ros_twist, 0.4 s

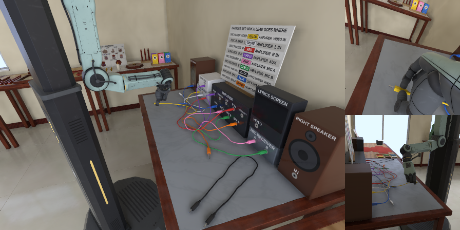R 398 69 831, -20 20 -96, 75 66 -2, 0, tips 23 42 128, 26 66 130, 8 52 79, -14 50 71. Base. Camera -220 -746 1310, 59 65 -49, 71 -70 -6

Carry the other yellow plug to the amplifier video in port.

twist: {linear: {x: 0.036, y: -0.183, z: 0.097}, angular: {x: -0.18, y: 0.13, z: -0.97}}
gripper: {position: 0.000}
thumb: {thumb_x: 0.003, thumb_y: 0.019, thumb_z: -0.012}
index: {index_x: 0.003, index_y: -0.018, index_z: -0.011}
middle: {middle_x: 0.000, middle_y: 0.006, middle_z: -0.003}
ring: {ring_x: 0.000, ring_y: 0.006, ring_z: -0.007}
cmd_vel: {linear: {x: 0.000, y: 0.000}, angular: {z: 0.000}}
